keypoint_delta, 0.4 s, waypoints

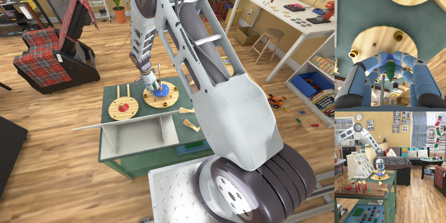R -98 613 600, 12 99 12, -68 -1 74, 12, tips 18 -15 147, 18 14 146, -18 16 147, -18 -16 147. Base. Camera 703, 0 82 57, 100 0 0

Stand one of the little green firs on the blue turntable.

R500502500500500500500500500t500500500i500500500m500482493r500518493 B500500500
